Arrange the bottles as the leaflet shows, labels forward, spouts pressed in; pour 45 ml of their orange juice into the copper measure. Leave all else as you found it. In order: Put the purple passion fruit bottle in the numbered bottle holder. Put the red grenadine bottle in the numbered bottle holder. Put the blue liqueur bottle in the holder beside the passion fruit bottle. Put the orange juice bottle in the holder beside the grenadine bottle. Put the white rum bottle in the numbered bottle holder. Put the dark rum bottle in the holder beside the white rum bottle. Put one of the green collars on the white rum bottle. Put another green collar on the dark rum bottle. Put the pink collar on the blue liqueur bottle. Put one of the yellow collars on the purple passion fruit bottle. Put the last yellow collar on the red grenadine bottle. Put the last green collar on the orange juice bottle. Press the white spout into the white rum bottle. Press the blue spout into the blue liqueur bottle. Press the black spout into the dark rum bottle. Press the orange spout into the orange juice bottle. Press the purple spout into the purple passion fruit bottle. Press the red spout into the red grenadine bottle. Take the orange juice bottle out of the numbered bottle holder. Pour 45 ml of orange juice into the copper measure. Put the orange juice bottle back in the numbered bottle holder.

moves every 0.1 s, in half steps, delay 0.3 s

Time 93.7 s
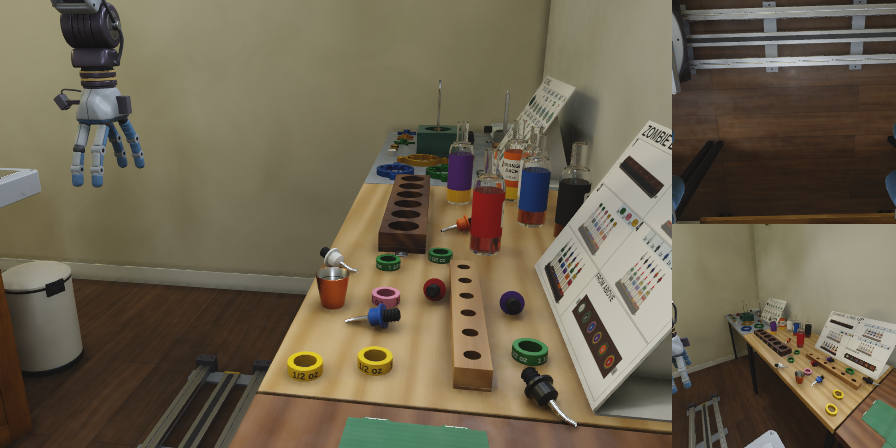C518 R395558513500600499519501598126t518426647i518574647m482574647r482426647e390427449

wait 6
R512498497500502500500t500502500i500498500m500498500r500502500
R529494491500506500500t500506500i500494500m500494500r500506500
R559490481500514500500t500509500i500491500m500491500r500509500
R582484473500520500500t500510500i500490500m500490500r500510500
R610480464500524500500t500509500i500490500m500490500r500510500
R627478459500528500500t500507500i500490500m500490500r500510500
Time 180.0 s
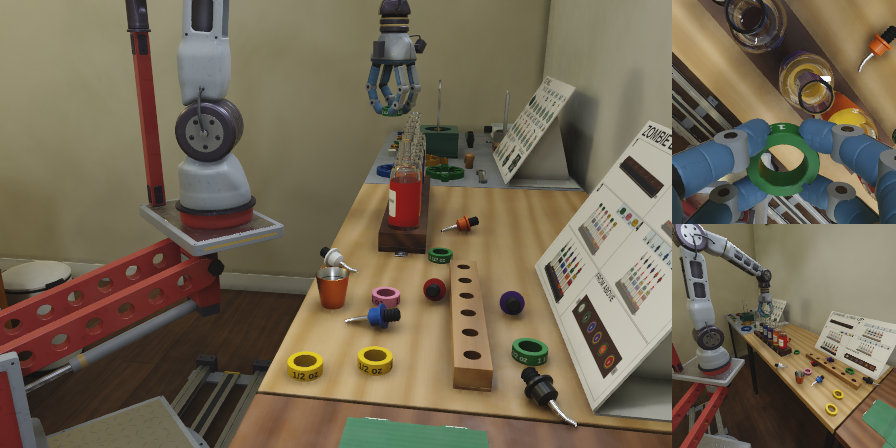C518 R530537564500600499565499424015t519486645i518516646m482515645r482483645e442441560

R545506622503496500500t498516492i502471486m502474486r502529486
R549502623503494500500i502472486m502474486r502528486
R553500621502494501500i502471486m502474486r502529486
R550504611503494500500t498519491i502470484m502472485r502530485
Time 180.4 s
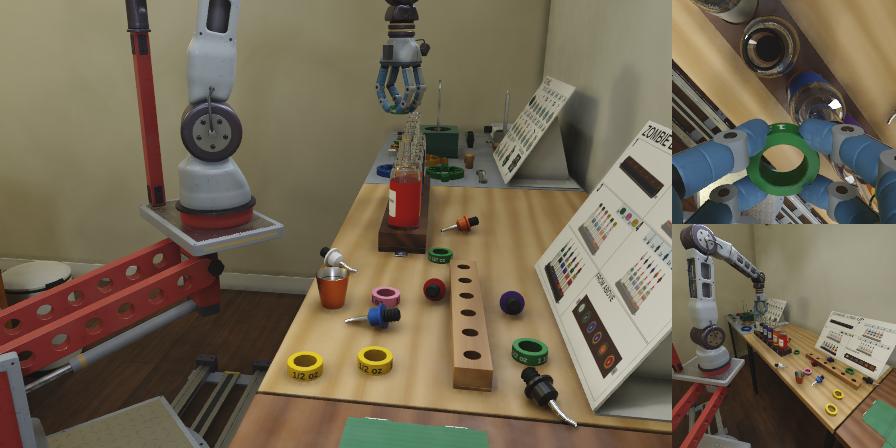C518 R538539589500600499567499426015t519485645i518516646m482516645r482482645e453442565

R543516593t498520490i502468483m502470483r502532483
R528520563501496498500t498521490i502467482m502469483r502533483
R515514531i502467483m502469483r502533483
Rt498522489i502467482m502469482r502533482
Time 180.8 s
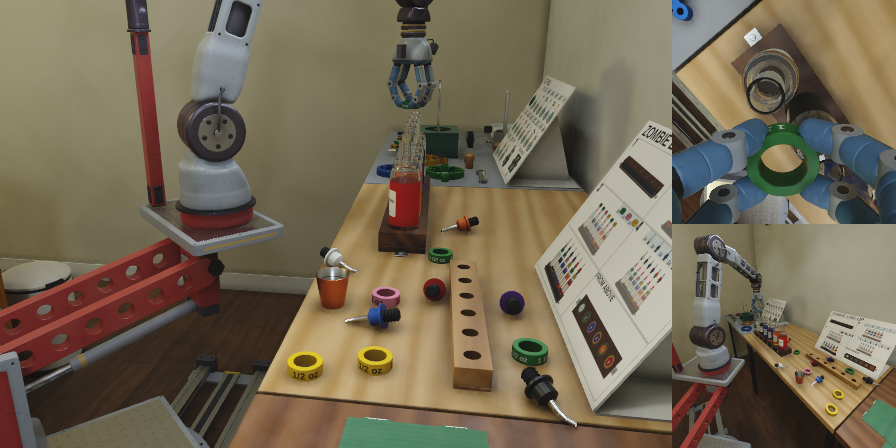C518 R547540611500600499570500429016t520484645i518516646m482516645r482483645e466447574

Ri502467482m502469482r502533482
Ri502467482m502469483r502533483
Ri502467482m502469483r502533483
Ri502467482m502469483r502533483
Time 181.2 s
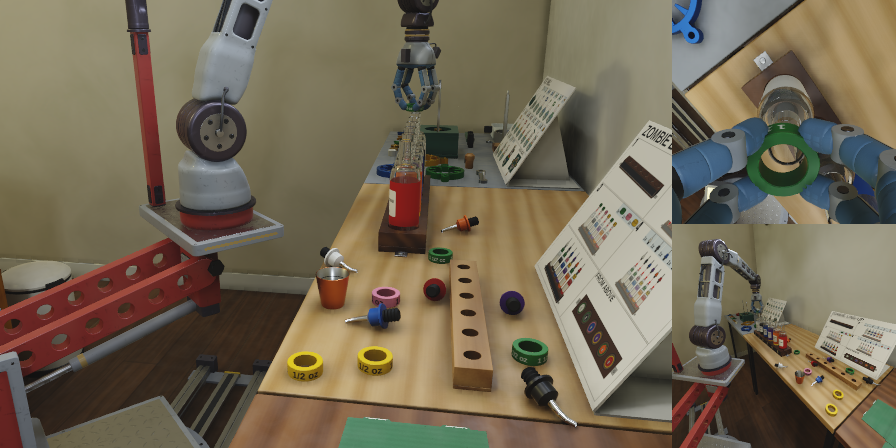C518 R549541615500600499571499430016t520484645i518516646m482516645r482483645e469448577

R504500498499500509500i502467482m502469483r502533482
R511502498491500523500i502467482m502469483r502533482
R516508502485500534500i502467483m502469483r502533483
R515512506482500539500i503467483m503469483r503533483
R508512503486500532500i503467482m503469483r503533483
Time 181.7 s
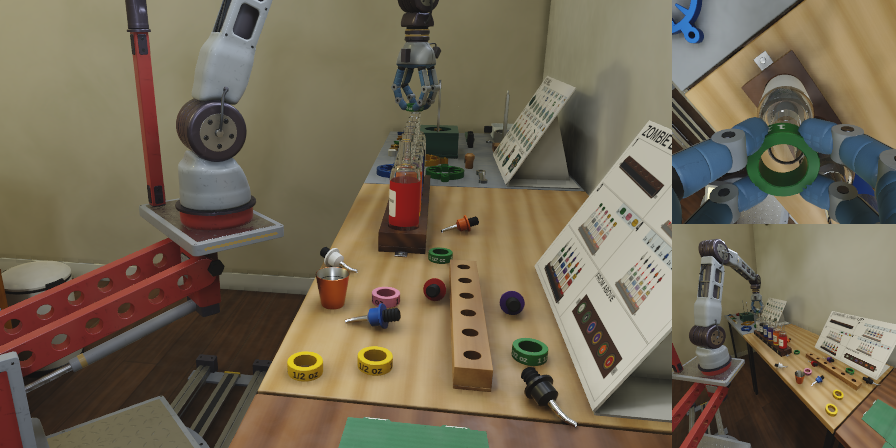C518 R550541615497600499571502430016t520484645i518516646m482516645r482483645e473450578

R500508500493500517500t497521490i503467482m503469483r503533483
R494502495i503467482m503469483r503532483
R492502497501500496500i503467483m503469483r503532483
R492504497505500489500i503468483m503469483r503532483
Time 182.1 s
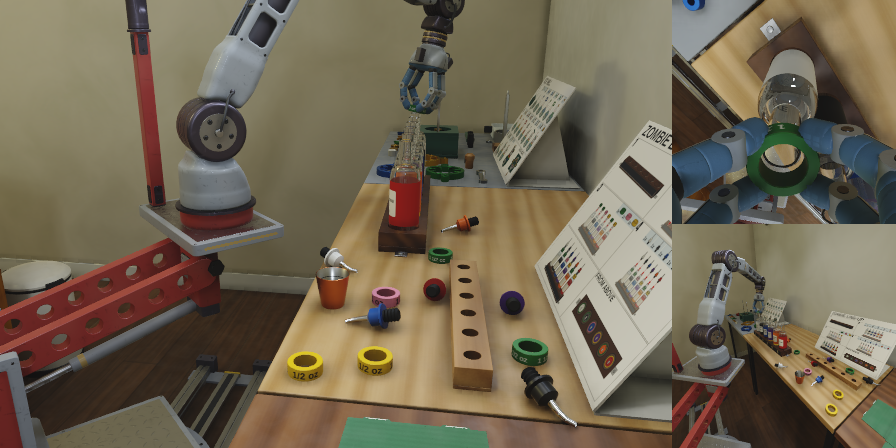C518 R551543615474596488570510429016t520484645i518516646m482516645r482483645e485457584

R492502497511500478500i503468483m503469483r503532483
R495504496514500471500i503468483m503469483r503532483
R495506496516500465500i503468483m503470483r503532483
R495506496512500469500i503468483m503470483r503532483
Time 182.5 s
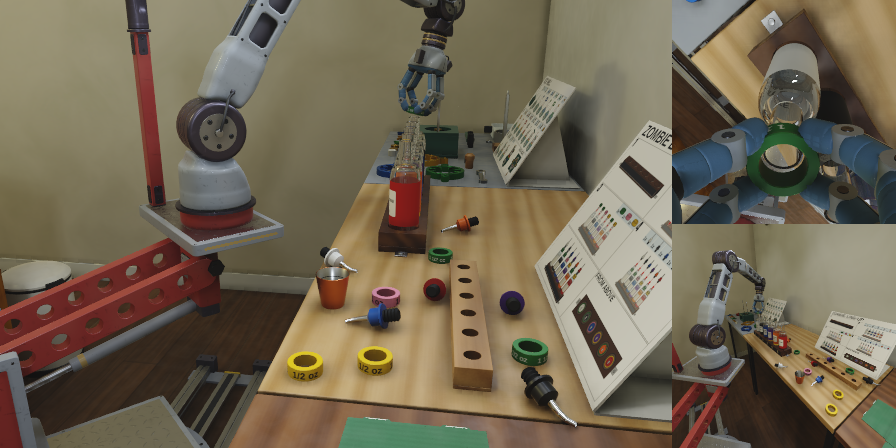C518 R550544614478597490570509429016t520484645i518516646m482516645r482483645e481454582

R496502499507500483500i503468483m503470483r503532483
Ri503468483m503469483r503532483
R500500500i503467482m503469483r503532483
Ri503467482m503469483r503532483
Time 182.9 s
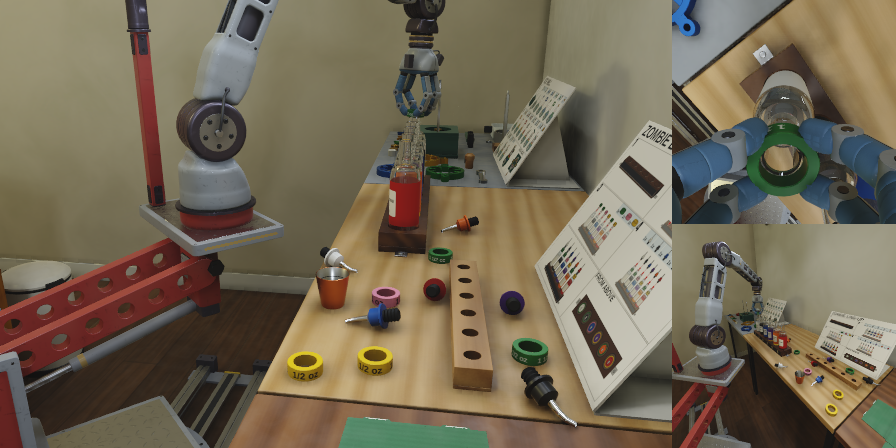C518 R550545614499600500571500430016t520484645i518516646m482516645r482483645e470448577

Ri504467483m504469483r503532483
Ri504468483m504469483r504532483
R500504500i504468482m504469483r504532483
R500512500i504468482m504469483r504532483
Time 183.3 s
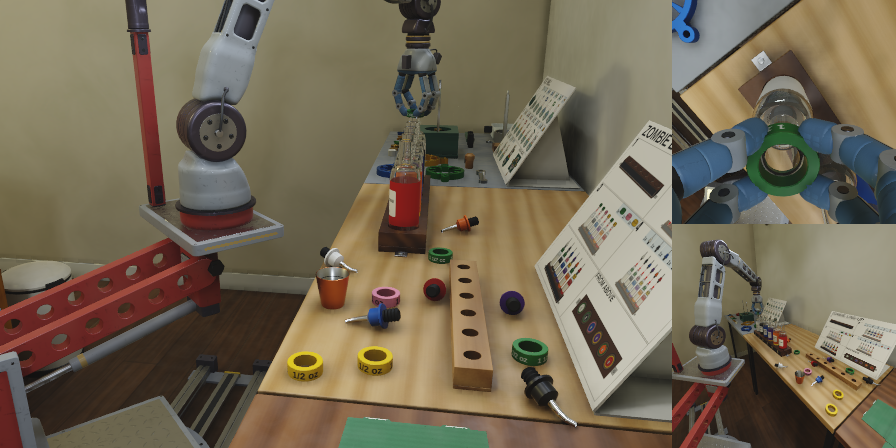C518 R549545614500600500571500430016t520484645i518516646m482516645r482483645e470448577

R500526500i504468483m504469483r504532483
R500540500i504468483m504469483r504532483
R500544500i504468483m504469483r504532483
R500536500i504468483m504469483r504532483
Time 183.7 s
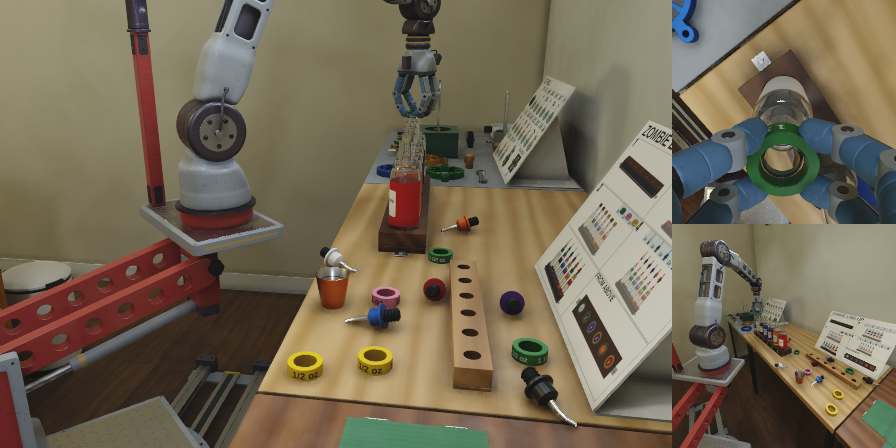C518 R549546614500600500571500430016t520484645i518516646m482516645r482483645e471449577

R500520500t499511495i502482493m502483493r502518493
Rt500501500i500499500m500499500r500501500
R500502500t500499500i500501500m500501500r500499500
hold
